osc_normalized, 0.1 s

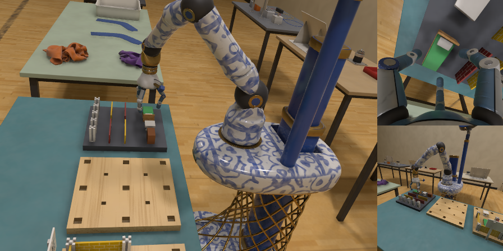R 380 -268 51, 0 0 -100, 100 -1 0, 83, tips 0 -49 146, 43 25 146, -43 24 146. Base. Camera 497 920 692, -22 -83 -51, -98 17 15

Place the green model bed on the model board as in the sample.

[0.000, 0.000, -0.045, 0.000, 0.000, 0.000, 0.15, 0.000, 0.020, 0.000, -0.012, -0.010, 0.000, 0.012, -0.010, 0.000, 0.000, 0.000, 0.000]
